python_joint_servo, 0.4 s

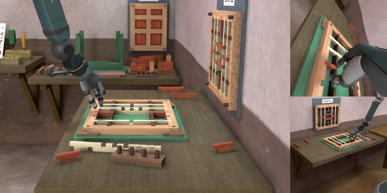R joints -43 49 113 -23 -28, 469 379 73, 30 -11 -95, 42 91 3, 11, tips 15 28 124, 16 65 125, 7 43 74. Torso joints 717. Base. Camera 638 -988 413, 0 97 -22, 100 1 1
arm.servo_j([-0.752, 0.850, 1.966, -0.410, -0.486])
arm.gripper.move(0.011)
arm.move_thumb(0.015, 0.028, 0.124)
arm.move_index(0.016, 0.065, 0.125)
arm.move_middle(0.007, 0.043, 0.074)
torso.move(0.717)
base.move(0.000, 0.000, 0.000)

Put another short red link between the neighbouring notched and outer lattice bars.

arm.servo_j([-0.670, 0.847, 1.940, -0.390, -0.341])
arm.gripper.move(0.012)
arm.move_thumb(0.016, 0.027, 0.124)
arm.move_index(0.015, 0.066, 0.125)
arm.move_middle(0.006, 0.043, 0.074)
base.move(0.000, 0.000, 0.001)
